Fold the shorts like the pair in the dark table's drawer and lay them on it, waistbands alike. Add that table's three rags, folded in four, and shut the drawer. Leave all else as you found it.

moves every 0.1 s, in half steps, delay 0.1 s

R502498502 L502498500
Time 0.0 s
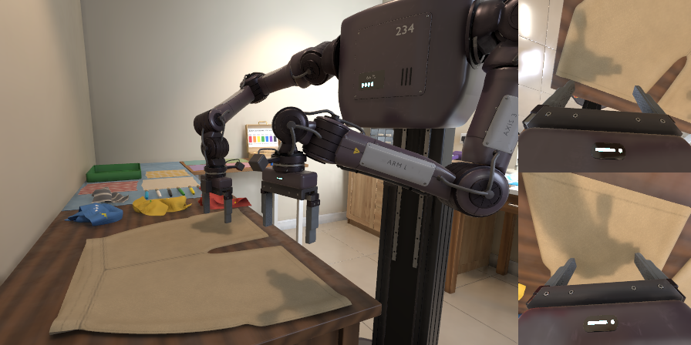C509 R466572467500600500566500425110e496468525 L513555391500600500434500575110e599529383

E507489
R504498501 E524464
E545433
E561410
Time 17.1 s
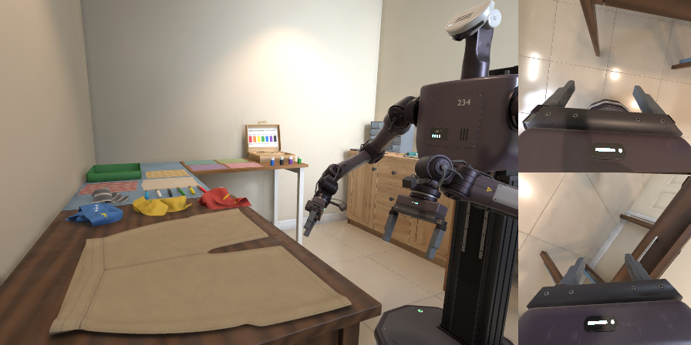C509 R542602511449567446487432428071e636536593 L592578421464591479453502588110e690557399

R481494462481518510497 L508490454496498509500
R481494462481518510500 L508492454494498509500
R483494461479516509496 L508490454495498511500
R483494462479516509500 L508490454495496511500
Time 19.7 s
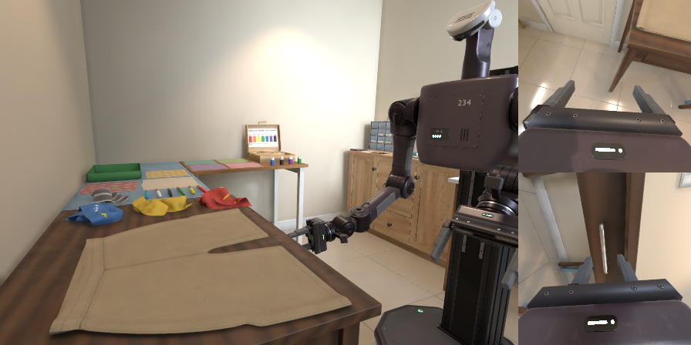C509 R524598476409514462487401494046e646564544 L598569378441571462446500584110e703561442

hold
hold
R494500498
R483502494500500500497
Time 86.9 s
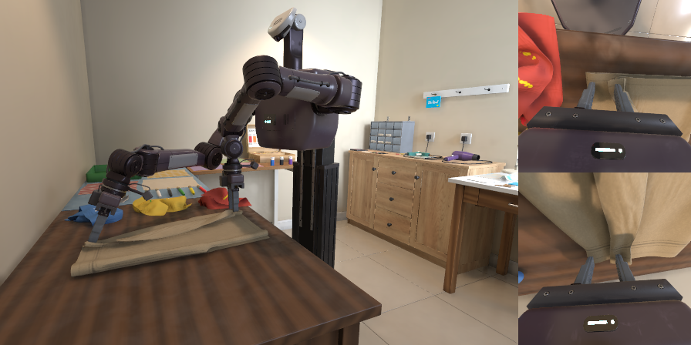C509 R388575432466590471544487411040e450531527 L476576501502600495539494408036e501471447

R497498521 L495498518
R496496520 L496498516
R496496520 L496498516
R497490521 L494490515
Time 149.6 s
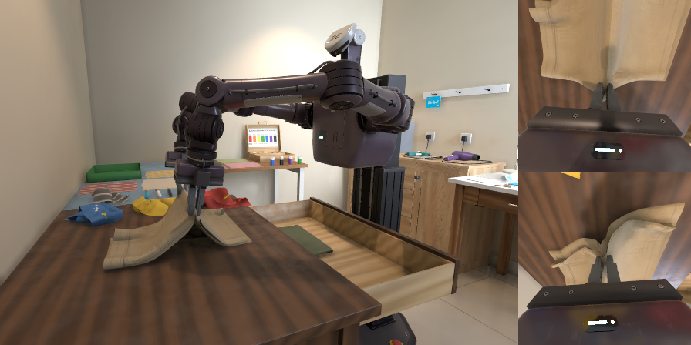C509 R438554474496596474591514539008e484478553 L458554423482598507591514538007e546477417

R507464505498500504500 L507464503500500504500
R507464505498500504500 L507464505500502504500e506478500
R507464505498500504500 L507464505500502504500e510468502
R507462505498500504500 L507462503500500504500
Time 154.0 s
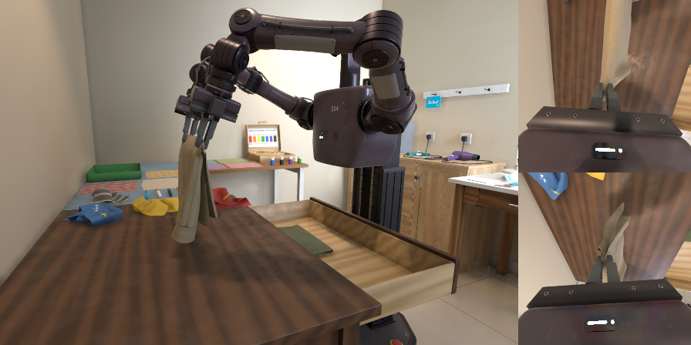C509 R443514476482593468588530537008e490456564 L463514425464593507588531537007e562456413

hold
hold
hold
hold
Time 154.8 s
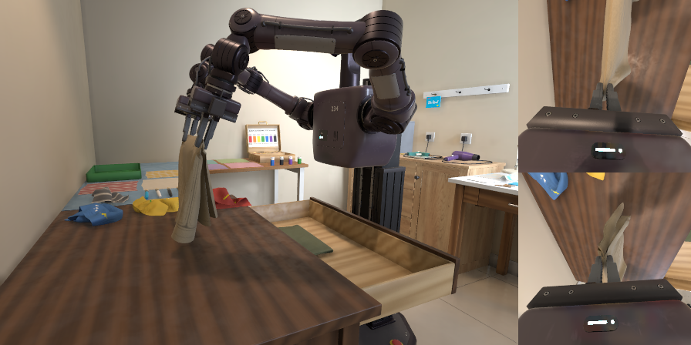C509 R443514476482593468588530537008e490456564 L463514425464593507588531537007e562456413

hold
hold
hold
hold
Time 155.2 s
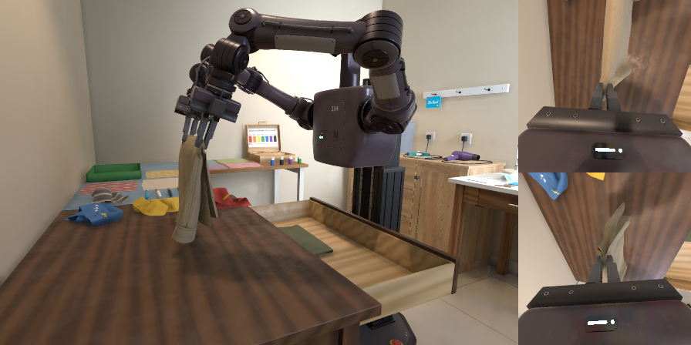C509 R443514476482593468588530537008e490456564 L463514425464593507588531537007e562456413

hold
hold
R496498514 L498498514
R490498528499502502500 L493498527
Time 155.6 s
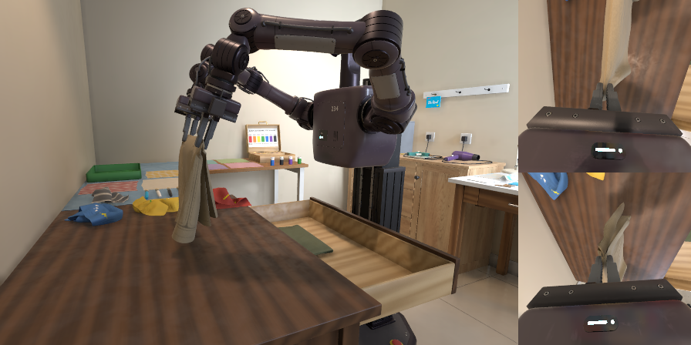C509 R442514476482593468588530537008e490456565 L463514426464593507588531537007e562456413

R487498542501502503500 L488498540499502502500
R483498551501500503500 L484496548
R482498553501500503500e502494531 L483498551499500502500
R482498553501502503500e507486529 L483498551
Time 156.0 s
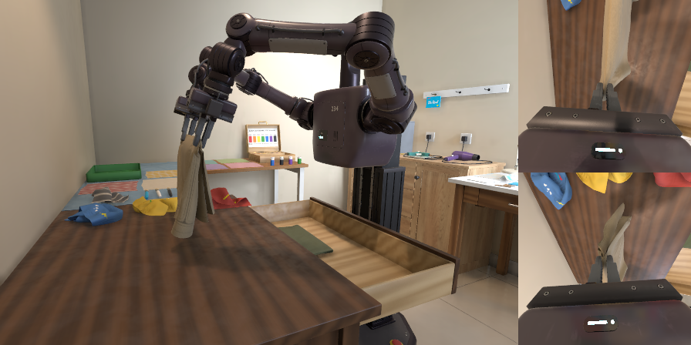C509 R438514488480593469588531537008e490455573 L458514437464593507588531536007e558455417

R487498547503502503500 L485498546498500504500
R490498539 L490498539
R493498532502500505500 L494500530
R496500524 L496500524499500502500
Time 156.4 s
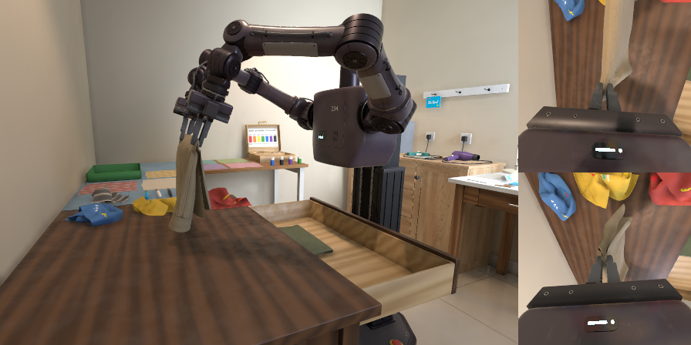C509 R435514495477593470587533537008e491454580 L456514445463593506587533536007e554455420

R502502516503502503500 L502500516498500504500
R507504509502502505500 L508504508497500503500
R513510505501502507500 L514512504494498504500
R519520506501502507500 L518520508494498504500
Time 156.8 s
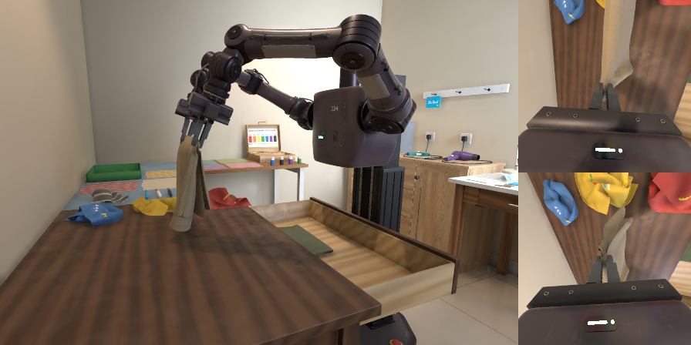C509 R436516498474592472586536536008e491455583 L457516447461592503586536536007e554455420

R523528507504502506500 L522526509494498504500e506504492
R522530509504502506500 L522530509494498504500
R524530510501502507500 L523530507494498504500
R524530510501502507500 L525530508495498502500
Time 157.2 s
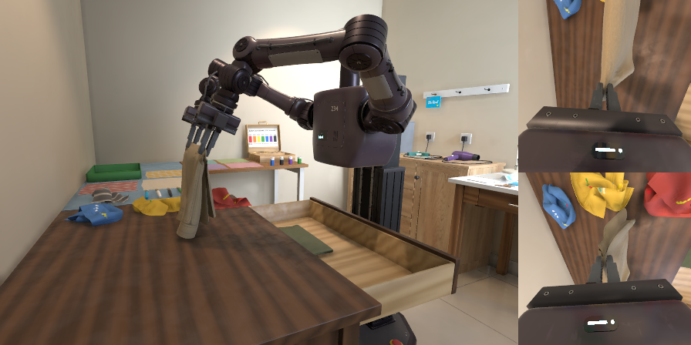C509 R440523499469591474585539535008e490457586 L461523449458591499585539536007e557457417

R522528509500500506500 L523526507496500505500
R520524508500500506500 L521524507496500505500
R522522509e501504509 L523524507498500504500
R522522509498500504500 L523524507498500506500
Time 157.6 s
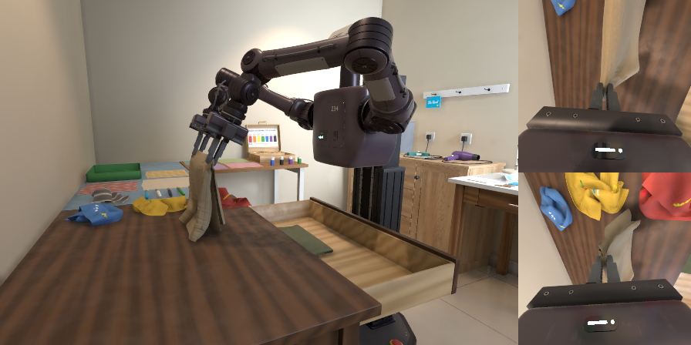C509 R445530502465590474583543535008e490459590 L466530451455589496583543535007e559459414

R520522508498500506500 L522524509498500506500
R522524509498500506500 L522522509498500504500
R522524509498500506500 L522522509498500506500
R522524509498500504500 L522522509498500506500
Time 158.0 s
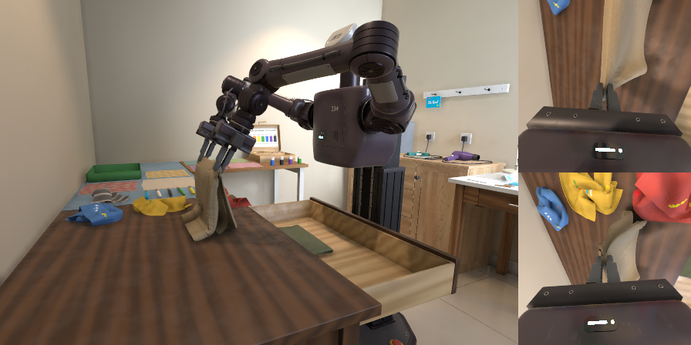C509 R449535503462588472582546534008e490462594 L470534453452588495582547534007e561462411

R522522509498500504500 L521524507498500506500
R522522509498500506500 L521524507498500506500e504504495
R522524509498500506500 L522522509
R522524509498500506500 L522522509498500504500
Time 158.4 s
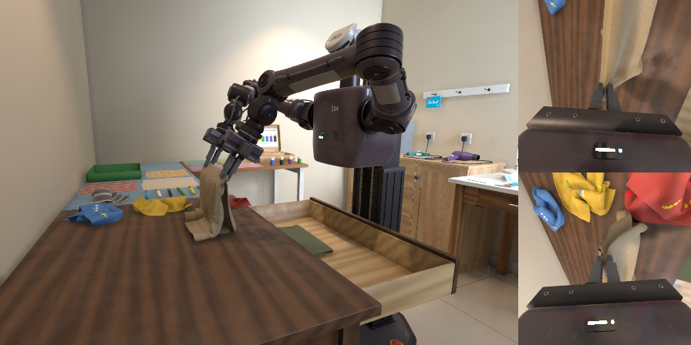C509 R454541505458586471580550533008e490464597 L475541455449586493580550534007e562463409

R520524508 L520524508498500506500
R520524508498500504500 L521524507498500506500
R520524508498500506500 L521524507498500504500
R522524509 L520524508498500504500
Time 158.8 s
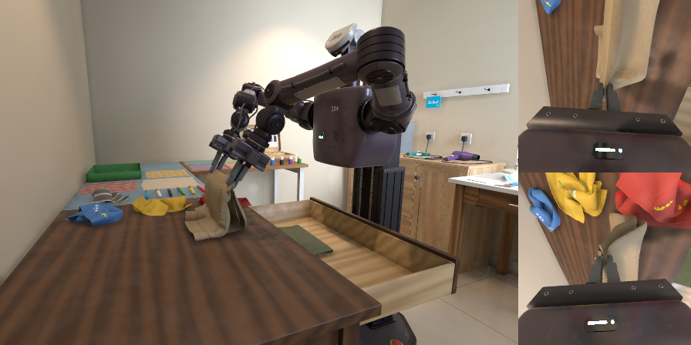C509 R458546507456584470578553533008e490467599 L479546456447584492578553533007e562465408

R520522508498500504500 L520524508498500506500
R520522508498500506500 L520524508498500506500
R522524509500500506500 L521524507498500504500
R520524508 L521524507498500504500
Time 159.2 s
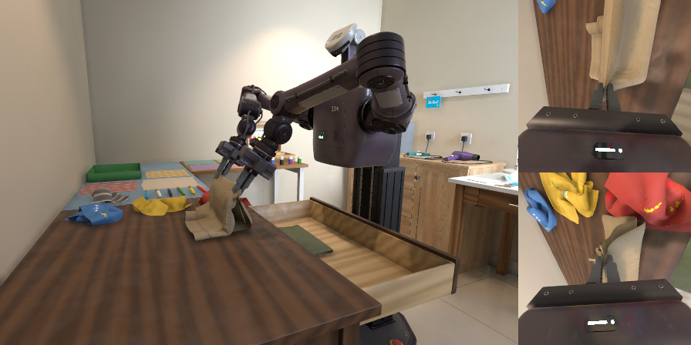C509 R463552509453582469576556532007e490470600 L483552458444582491576556532007e562468407

R518522508498500504500 L519522506498500506500
R518522508498500504500 L518520508
R515518506498500504500 L515516506498500504500
R511510505 L511512505e494500504
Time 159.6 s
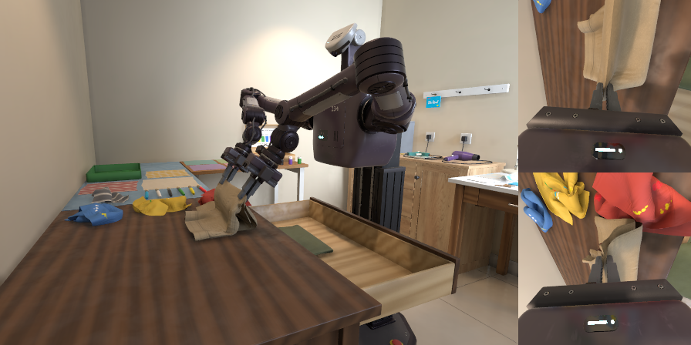C509 R466557510451581468575558532007e489473601 L487557459441580490575558532006e561471407

R506504502 Le497498503
hold
L503498499
hold
hold
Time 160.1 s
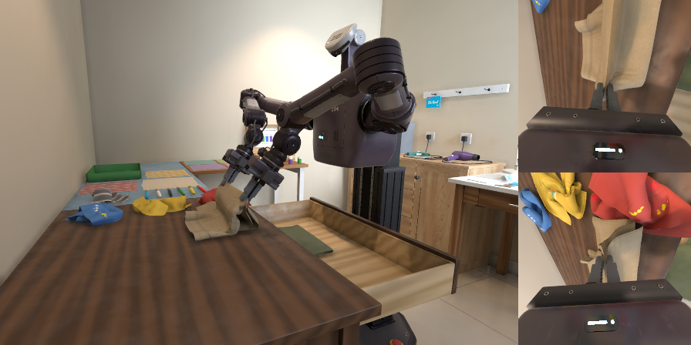C509 R466557510451581468575558532007e489473601 L487557459441580490575558532006e561470407

hold
R501498498
L501498498
hold
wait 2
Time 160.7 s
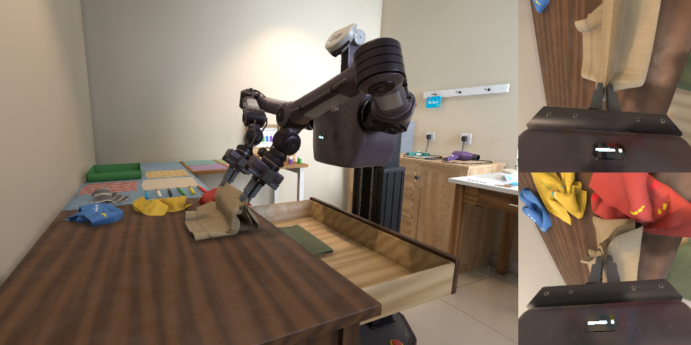C509 R466557510451581468575558532007e489473601 L487557459441580490575558532006e561470407

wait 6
B494500500
B481500500
B467500500
B455500500
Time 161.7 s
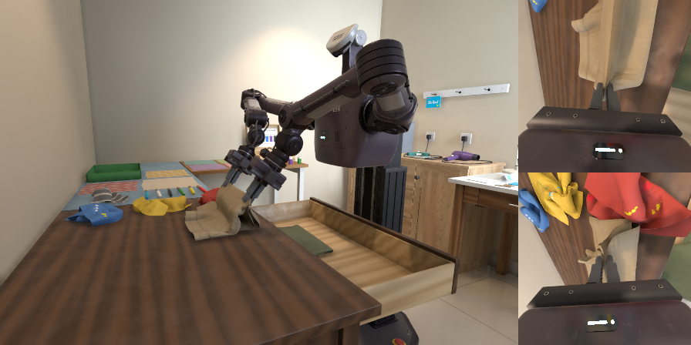C509 R472558513451581468575558532007e496473604 L493558462442581490575558532006e568470410

B447500501
B443500501
B445500500
B451500500
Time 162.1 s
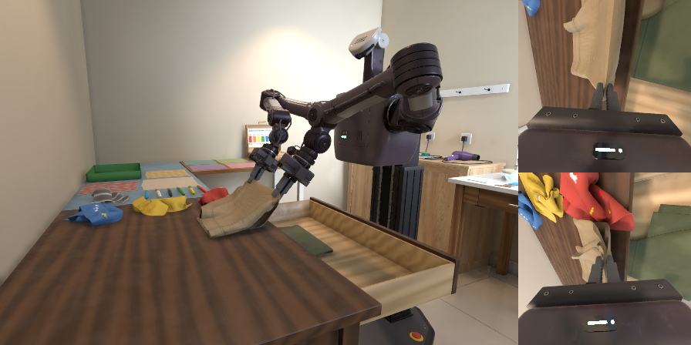C509 R499557524451581468575558532007e518473613 L520557473441580490575559532006e591470419

B461500501
B474500501
B489500500
hold
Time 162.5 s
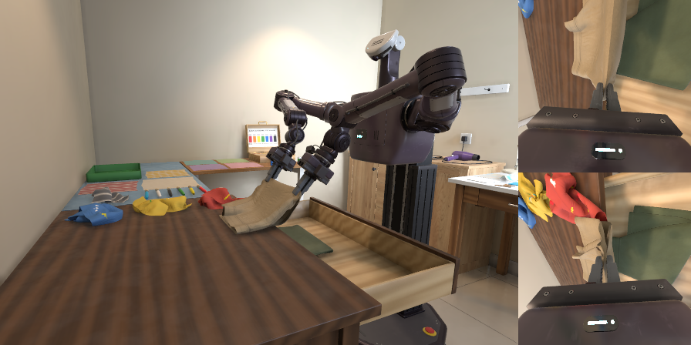C509 R508557527451581467575558532007e530473618 L529557476441580490574559532006e603470424

hold
hold
hold
hold
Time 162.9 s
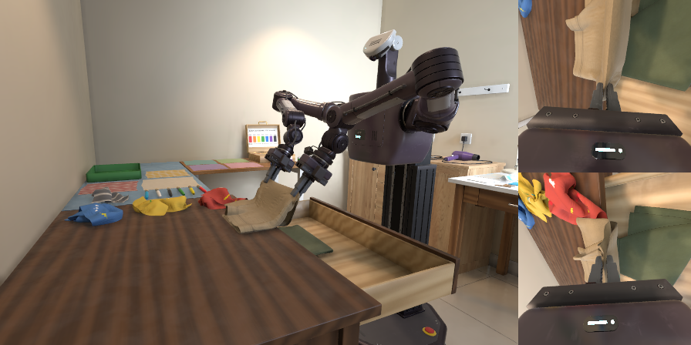C509 R507557527451581468575558532007e529473618 L527557476441580490575558532006e602470424

hold
hold
hold
hold
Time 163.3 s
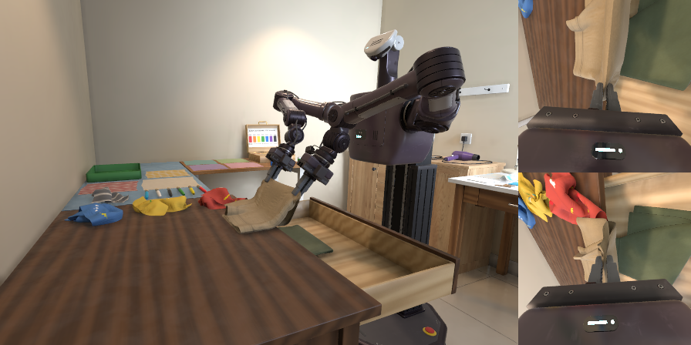C509 R507557527451581468575558532007e530473618 L528557476441580490575558532006e602470424

R506504502 L506504502499500502500
R507512503499500502500 L509512504
R509520504498500504500 L510520506498500504500
R512526507498500504500 L512526507
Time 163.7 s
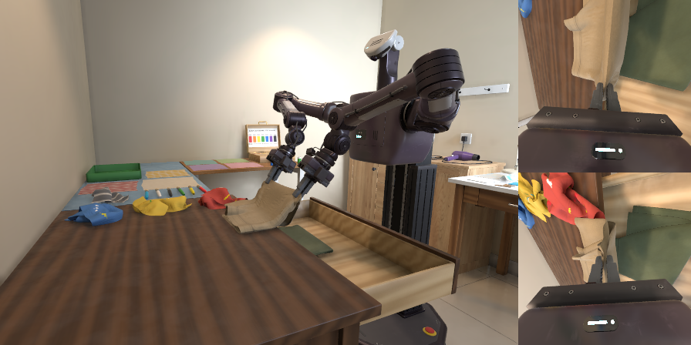C509 R508560527450580467574559531007e529475618 L529560477440579490574560531006e601472424

R514530508498500506500 L514530508498500504500
R514530508498500506500 L516532509498500506500
R515532506498502506500 L516532509498502506500
R515532506 L515532506498502504500
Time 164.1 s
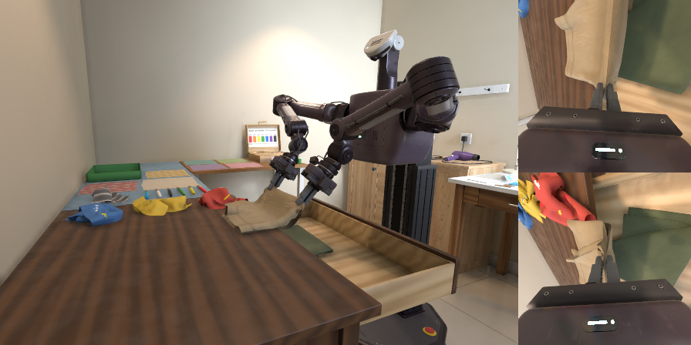C509 R511567529447578466572562530007e528479618 L532567479438577489572562530006e599477424

R515532506500500504500 L515532506498500504500e488520503
R515532506500500506500 L515532506498500506500e484516506
R515534506498500506500e500540511 L515534506498500506500
R515534506 L515534506
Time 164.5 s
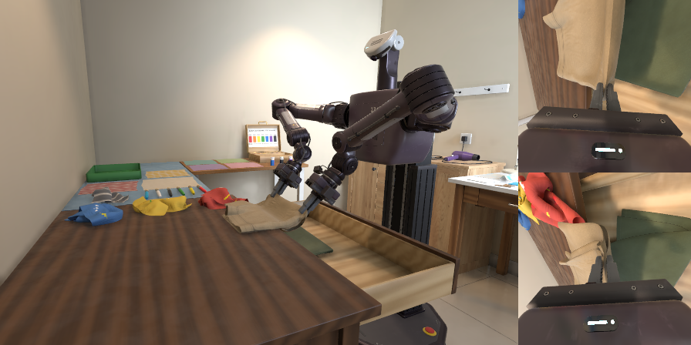C509 R514575530444576466570565530007e527486619 L535575480435575488570565529006e596481425

R515536506498500504500e503538514 L515536506498500504500
R516536504498500506500e505540515 L513536505498500506500e496536498
R515536506e507538514 L513536505e505546493
R515534506498498504500e507532514 L514534504498500504500e503534497
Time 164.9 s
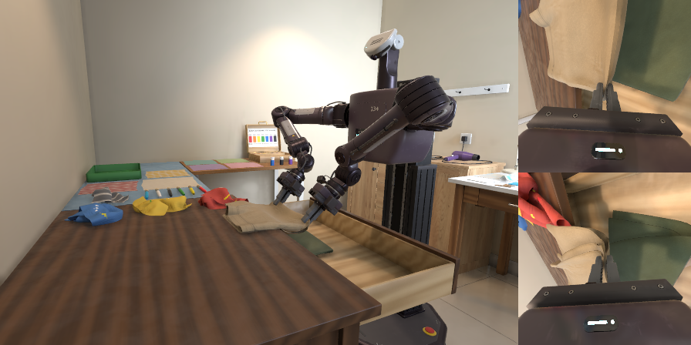C509 R517584531442574465569567529007e529494621 L537584481434573487568567529006e596488425

R517530507498500506500e507526509 L514530504e490516504
R517528507e503522503 L515528506500500504500e485506511
R515526506497500503500e501518503 L513526505500500504500
R517524505e501518498 L513524505498502504500
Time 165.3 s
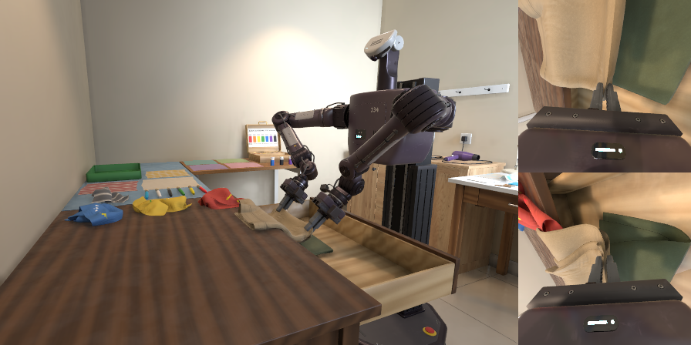C509 R520591533441572464567569528007e530499623 L540591482431571486566569528006e593491427

R517522507e500522494 L515522506
R517522505499500502500e500522494 L517520507
R519520506e497518488 L517520507
R518518508499500502500e493512482 L517520507499500502500
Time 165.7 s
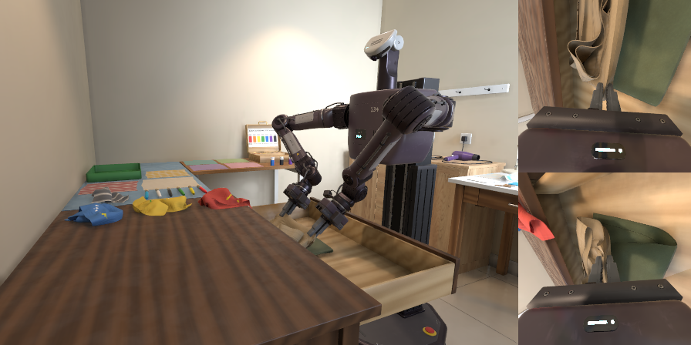C509 R524596534440571464566570527007e529503621 L543596484431571486566570527006e589492430

R517516507e495512485 L517516505
R518514508499500502500e498514488 L516512504
R518510508e495514485 L515510506
R518508508499500502500e497516486 L517510507499500502500
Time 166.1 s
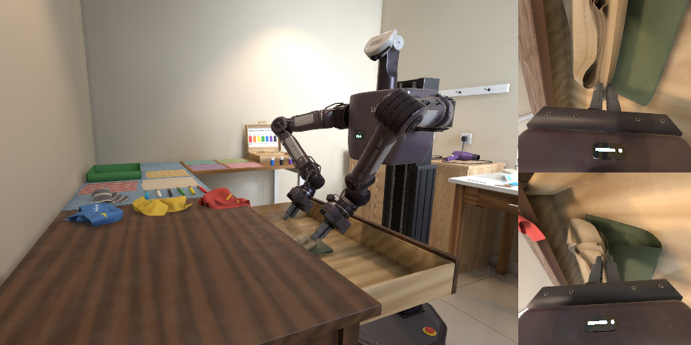C509 R527599536439570463565571527007e528506618 L547600485430570486565571527006e586493433

R519506506e499514491 L517508507
R518508508e500514494 L517506507
R518506508e504518500 L518506510e518526484
R519504506e507522503 L517506507e536540465
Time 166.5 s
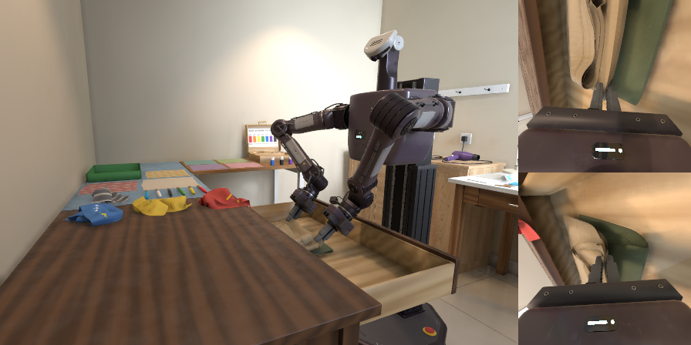C509 R531601537439570463565571527007e528510616 L550601487430570486565571527006e586496433

R519504506e507522503 L518506508e543548466
R517504505e508522501 L517504507e543550470
R517504507e506520500 L516502504e536546481
R518502508e506520500 L516502504e528540490
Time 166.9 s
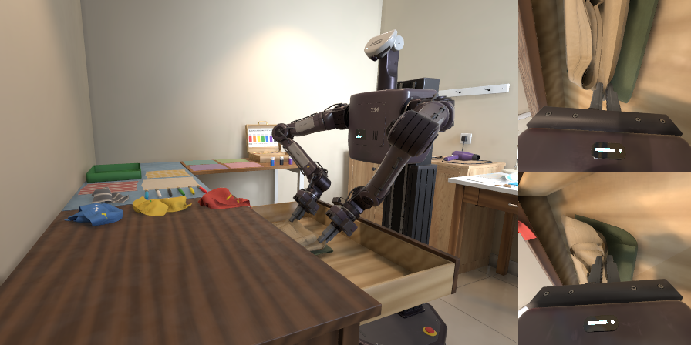C509 R534602538439570463565571527007e530514616 L553602488430570486565571527006e595507427

R517502507e508518501 L516502504e519534495
R515500506e507516503 L514500504e516530498
R513500505e507512505 L512500503e512522498
R509498504e507510505 L510500502e509516499
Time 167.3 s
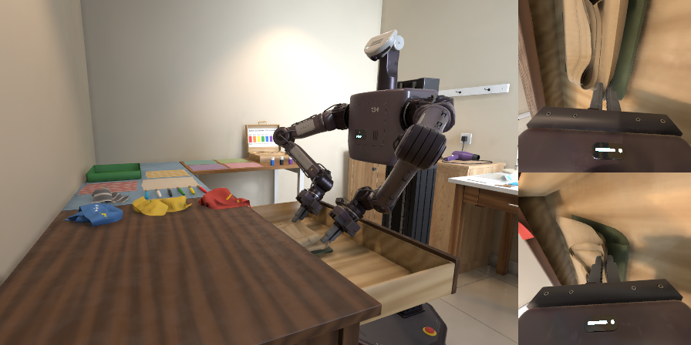C509 R537603540439570463565571527007e531518616 L555603488430570486565571527006e598514427

R506498502 Le505508498
hold
hold
hold
hold
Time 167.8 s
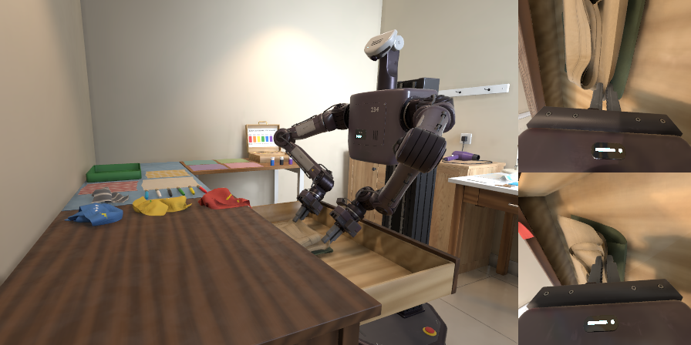C509 R537603540439570463565571527007e532519616 L556603489430570486565571527006e598515427

R500498500e504500510 L500498500
R498498499500500500507e509502519 L498498499500500500508
R498496499e510502522 L498496499e530512486
R496494498500500500518e509500519 L496494498500500500519e530516486
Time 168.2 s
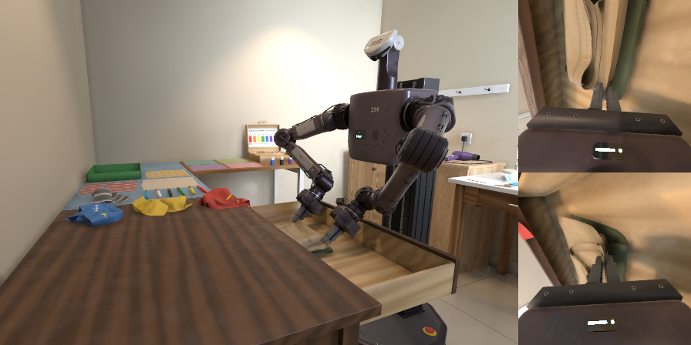C509 R536602540439570463565571527007e533519619 L555602488430570486565571527006e601516426

R499492497e508500516 L499492497e524510489
R501490498500500500515e509504515 L500492500500500500512e518506493
R506490502e510506513 L506490502e507504499
R512490507e509508510 L513488505e497504503
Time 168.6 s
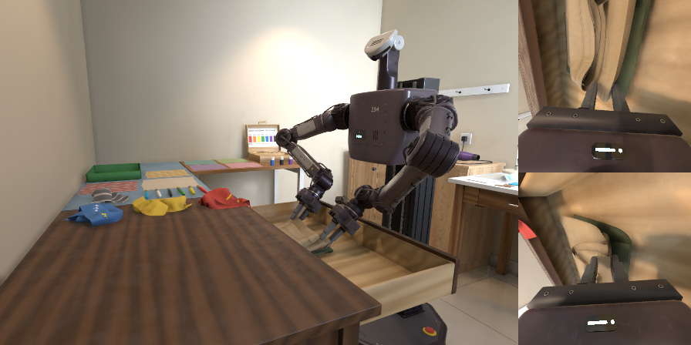C509 R536601540439571463565571527026e535520622 L555601488430570486565571527026e604517424

R520486510e511516509 L520486509e486504512
R525484513e518522510 L527486509e481514518
R526484515e520526510 L529484508e491532522
R524484515499500502503e521524513 L529484508500500500503e502544520
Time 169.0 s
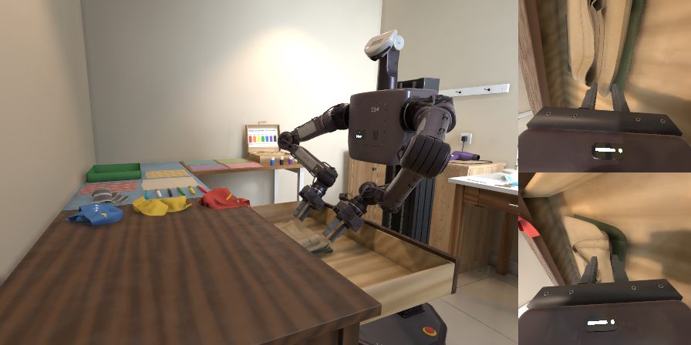C509 R541597543439570463565571527026e538525624 L561597490430570486566570527026e601521428

R520482509502498501500e518514514 L522484505500500500503e526544506
R514482504504494500509e512498518 L513484499501500498504e551532487
R508482497510488498500e511480531 L509484493502500494500e568502463
R505480493515482495506e514464543 L508480492504502491500
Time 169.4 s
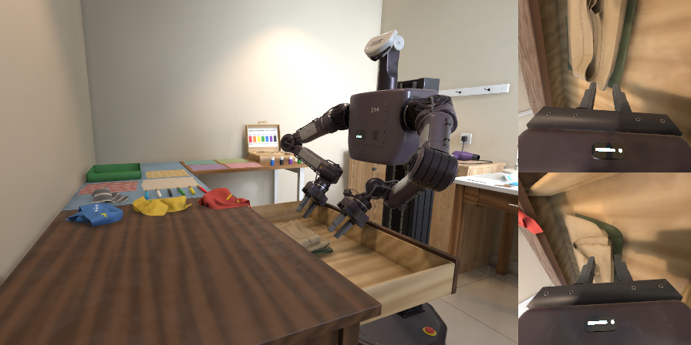C509 R543594543443573463564568536041e542525629 L563594490433573487568568528030e610527425

R506478492515480495500e518458551 L508478492504504491500
R506478490515480495506e526462552 L508478490504504491503
R507480488512484497500e527472544 L508480490504502491500
R506484492510488498500 L508484490503502493500
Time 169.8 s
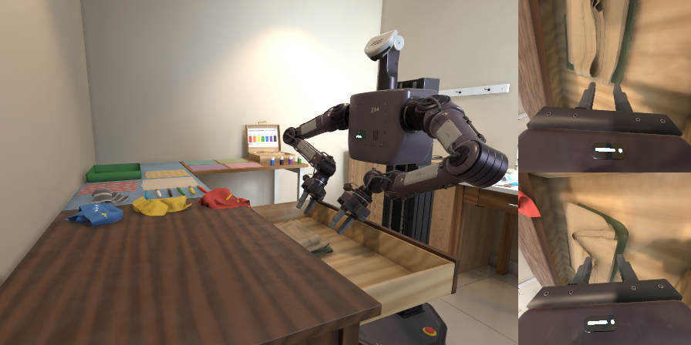C509 R544589541449578464561562549047e546517639 L564590488437577490573562528033e632522417

R509488489508488497500 L507488494504504495500
R509488489508488497500 L508490492502502496500
R509490493508488497506 L505488493502502496500
R508492492508488497500e524546495 L504488495502504494503
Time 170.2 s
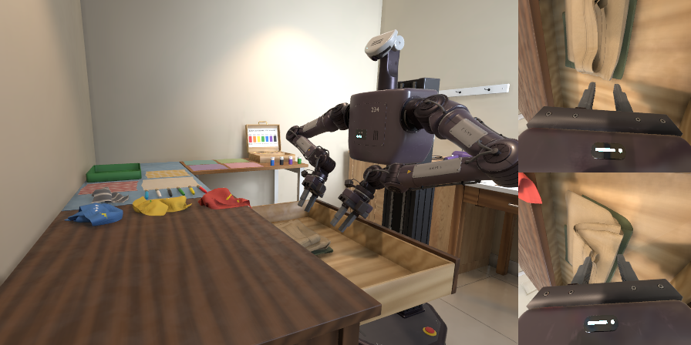C509 R545586538454582465557557559053e551518642 L565587485440580493576559528033e645522416

R504490495508490497500e525566482 L508490490500502494500e538518512
R502490494510490498500e519580465 L506490490502502494500
R498490495509492499506e518582451 L505490489502502494500e513526514
R499492491505494498500e488550445 L504490486500502496500e503526512
